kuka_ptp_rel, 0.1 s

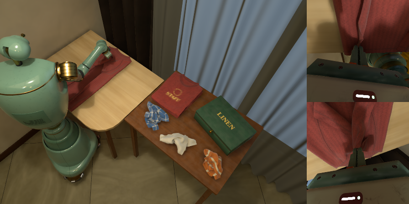R joints 36 -6 42 92 128 111 -29, 510 -441 78, 35 -10 -93, 74 64 20, 2. L joints 43 12 -85 113 84 -127 74, 249 -9 38, 0 0 -100, -90 -44 0, 3. Torso joints 358. Base. Camera -950 -599 1615, 53 -9 -84, -14 -99 2

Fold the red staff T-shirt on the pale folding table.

R: PTP_REL {A1 -0.11, A2 0.05, A3 0.09, A4 0.21, A5 0.11, A6 0.17, A7 -0.20}
R: GRIP(0.6)
L: PTP_REL {A1 0.02, A2 -0.16, A3 -0.16, A4 0.05, A5 0.05, A6 -0.21, A7 0.36}
L: GRIP(0.9)
SET_base({forward -4.6, left -3.9, turn_left 0.00})
